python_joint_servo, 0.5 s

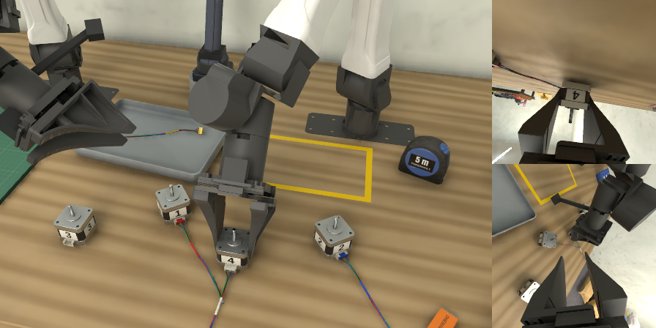R joints 23 10 107 31 46 55, 355 -18 153, 8 79 -60, 27 56 78, 38. L joints 31 4 134 1 111 23, 404 144 19, 71 -1 -70, 1 100 0, 42. Camera 797 250 509, -75 -17 -64, -22 97 0
right.servo_j([0.401, 0.169, 1.863, 0.536, 0.798, 0.958])
right.gripper.move(0.038)
left.servo_j([0.548, 0.077, 2.330, 0.022, 1.944, 0.404])
left.gripper.move(0.042)

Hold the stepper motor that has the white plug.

right.servo_j([0.489, 0.303, 1.691, 0.546, 0.799, 0.984])
left.servo_j([0.474, -0.206, 2.268, 0.219, 1.540, 0.465])
left.gripper.move(0.032)
